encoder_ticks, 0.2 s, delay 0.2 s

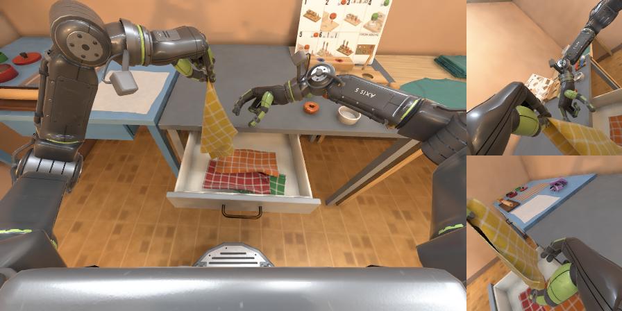R joints 82 42 -86 87 -49 47 -166, 497 -35 952, -50 65 -57, 83 54 -11, 62, tips 15 9 125, 24 85 126, 6 85 125, -10 40 66, -21 39 60. L joints 60 34 -29 117 76 -72 -5, 471 53 1092, 37 -37 -85, -32 81 -49, 0, tips 9 -41 124, 18 -48 125, 6 -45 63, -10 -43 56, -22 -42 51. Torso joints 352. Base. Head 0 54. Camera 96 0 1310, 58 0 -82, 0 -100 0
2980,2527,1066,3032,1495,2583,154,62,15,9,125,24,85,126,6,85,125,-10,40,66,-21,39,60,2736,2435,1724,3383,2907,1234,1986,0,9,-41,124,18,-48,125,6,-45,63,-10,-43,56,-22,-42,51,352,0,0,2048,2047,2668

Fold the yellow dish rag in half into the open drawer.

2955,2527,1053,3080,1476,2527,178,62,15,9,125,24,85,126,6,85,125,-10,40,66,-21,39,59,2736,2435,1724,3382,2908,1234,1985,0,17,-63,115,21,-27,114,6,-45,63,-10,-43,56,-21,-41,52,352,0,0,2048,2048,2667
